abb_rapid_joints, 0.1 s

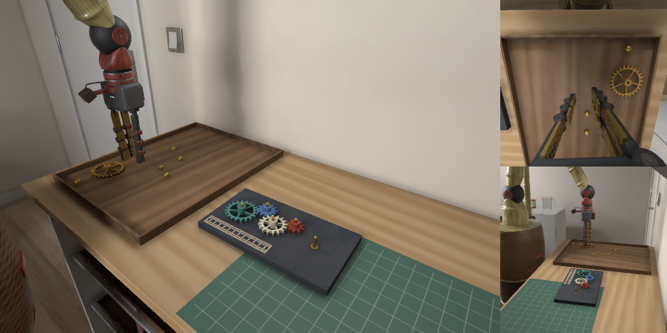R joints -14 10 30 109 -1 31 -3, 482 111 931, 0 -1 -100, -32 95 -1, 32. Torso joints 247. Camera 316 -639 1277, 51 72 -48, 82 -57 0
MoveAbsJ [-14.2,9.7,30.2,109.0,-1.5,31.0,-3.3], vmax, fine, tool0;
g_MoveTo 32.2;
Set_torso [247.4];

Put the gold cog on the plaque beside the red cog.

MoveAbsJ [-20.8,9.3,30.9,110.0,-0.2,30.0,2.7], vmax, fine, tool0;
